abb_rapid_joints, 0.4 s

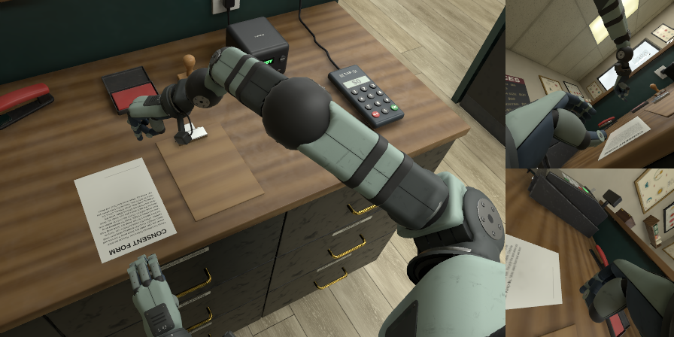R joints 123 -5 -46 82 -48 12 10, 651 -327 963, 22 7 -97, 97 5 22, 0, tips 18 37 68, 15 40 105, 5 37 62, -8 34 55. L joints 98 15 30 111 -75 37 -97, 500 -71 955, 50 -71 -49, -46 25 -85, 30, tips 12 -18 105, 18 -60 105, 3 -61 105, -10 -61 102. Torso joints 678. Camera 296 184 1641, 13 -60 -79, -95 -30 6
T_ROB_R: MoveAbsJ [123.3,-4.8,-46.4,82.1,-48.5,11.8,9.9], vmax, fine, tool0;
T_ROB_R: g_MoveTo 0.0;
T_ROB_R: Set_thumb [17.7,37.3,67.9];
T_ROB_R: Set_index [14.9,40.5,104.7];
T_ROB_R: Set_middle [5.1,36.8,62.4];
T_ROB_R: Set_ring [-8.3,33.6,55.4];
T_ROB_L: MoveAbsJ [98.3,14.9,29.9,111.0,-74.6,36.6,-96.5], vmax, fine, tool0;
T_ROB_L: g_MoveTo 30.1;
T_ROB_L: Set_thumb [12.3,-17.8,104.5];
T_ROB_L: Set_index [17.6,-60.2,105.3];
T_ROB_L: Set_middle [3.5,-60.9,105.0];
T_ROB_L: Set_ring [-10.4,-61.4,102.2];
Set_torso [677.8];

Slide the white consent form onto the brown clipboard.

T_ROB_R: MoveAbsJ [113.2,-2.7,-40.9,63.8,-39.3,10.3,18.8], vmax, fine, tool0;
T_ROB_R: Set_thumb [17.6,37.2,67.8];
T_ROB_R: Set_index [14.9,40.2,105.1];
T_ROB_R: Set_middle [5.1,36.8,62.3];
T_ROB_R: Set_ring [-8.3,33.6,55.1];
T_ROB_L: MoveAbsJ [76.6,16.7,38.7,86.3,-79.8,8.3,-97.7], vmax, fine, tool0;
T_ROB_L: g_MoveTo 30.2;
T_ROB_L: Set_thumb [12.4,-17.8,104.2];
T_ROB_L: Set_index [17.6,-59.8,105.2];
T_ROB_L: Set_ring [-10.5,-62.0,102.2];
